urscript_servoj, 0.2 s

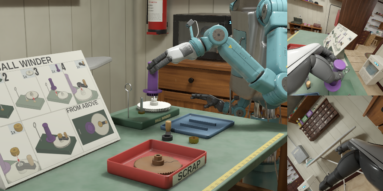R joints -23 18 -3 47 23 83 86, 220 -386 745, 89 46 5, 42 -86 29, 96, tips 15 -12 123, 21 106 124, 4 106 125. L joints 9 33 19 127 23 -73 83, 515 409 1051, 71 -40 -57, -49 -87 0, 25, tips 15 -26 124, 22 -65 125, 5 -66 125. Torso joints 324. Base. Camera 612 1784 1270, -4 -97 -22, -100 5 0
servoj([-0.3951, 0.3127, -0.0481, 0.8147, 0.3950, 1.4433, 1.4952]) # right
rq_move(0) # right
set_thumb([0.015, -0.012, 0.123]) # right
set_index([0.021, 0.106, 0.124]) # right
set_middle([0.004, 0.106, 0.125]) # right
servoj([0.1546, 0.5776, 0.3394, 2.2147, 0.4055, -1.2659, 1.4511]) # left
rq_move(189) # left
set_thumb([0.015, -0.026, 0.124]) # left
set_index([0.022, -0.065, 0.125]) # left
set_middle([0.005, -0.066, 0.125]) # left
set_torso([0.324])
set_base([0.000, 0.000, 0.0000])

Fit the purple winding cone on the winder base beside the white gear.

servoj([-0.3959, 0.3127, -0.0478, 0.8167, 0.3951, 1.4421, 1.4947]) # right
servoj([0.2012, 0.5759, 0.2306, 2.2000, 0.4365, -1.2342, 1.4302]) # left
rq_move(227) # left
set_thumb([0.016, -0.045, 0.119]) # left
set_index([0.021, -0.053, 0.121]) # left
set_middle([0.005, -0.060, 0.123]) # left
